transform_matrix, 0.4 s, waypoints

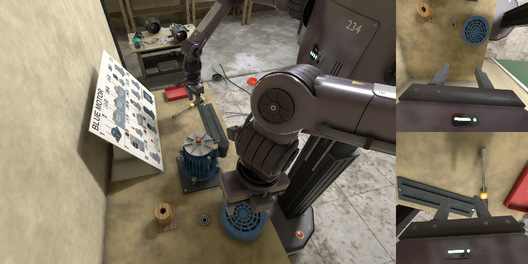R 404 -429 113, 1 0 -100, 39 -92 0, 52. L 436 248 382, 0 0 -100, -100 0 0, 60. Base. Camera 564 397 821, -13 -65 -75, -97 24 -3
right matrix: 0.920 0.392 0.005 0.404 0.392 -0.920 0.003 -0.429 0.006 -0.001 -1.000 0.113; gripper: 0.052
left matrix: -0.002 -1.000 -0.001 0.436 -1.000 0.002 0.000 0.248 0.000 0.001 -1.000 0.382; gripper: 0.060
base: 0.000 0.000 0.000

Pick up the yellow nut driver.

right matrix: 0.906 0.423 0.008 0.404 0.423 -0.906 -0.001 -0.437 0.007 0.005 -1.000 0.109
left matrix: -0.002 -1.000 0.000 0.436 -1.000 0.002 -0.002 0.248 0.002 0.000 -1.000 0.382
